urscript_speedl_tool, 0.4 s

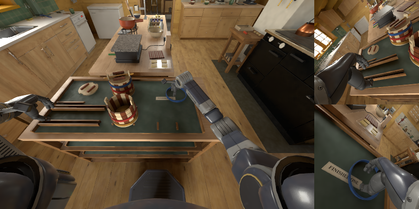R 124 551 553, -1 100 0, 0 0 100, 42, tips 15 18 124, 24 75 125, 7 75 125, -10 40 66, -22 39 59. L -466 373 252, -4 98 18, 29 19 -94, 41, tips 15 -19 125, 24 -75 125, 6 -75 125, -10 -41 66, -21 -39 59. Base. Head 0 52. Camera 617, 0 78 62, 100 0 0

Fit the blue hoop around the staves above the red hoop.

speedl(in_tool([-0.023, 0.008, -0.037, 0.00, 0.09, -0.04]), a=5) # right
rq_move(144) # right
set_thumb([0.000, 0.000, 0.000]) # right
set_index([0.000, 0.000, 0.000]) # right
set_middle([0.000, 0.000, 0.000]) # right
set_ring([0.000, 0.000, 0.000]) # right
set_little([0.000, 0.000, 0.000]) # right
speedl(in_tool([0.260, -0.056, 0.016, -0.07, 0.07, -0.05]), a=5) # left
rq_move(145) # left
set_thumb([0.000, 0.000, 0.000]) # left
set_index([0.000, 0.000, 0.000]) # left
set_middle([0.000, 0.000, 0.000]) # left
set_ring([0.000, 0.000, 0.000]) # left
set_little([0.000, 0.000, 0.000]) # left
set_base([0.000, 0.000, 0.000])
set_head([0.00, 0.00])
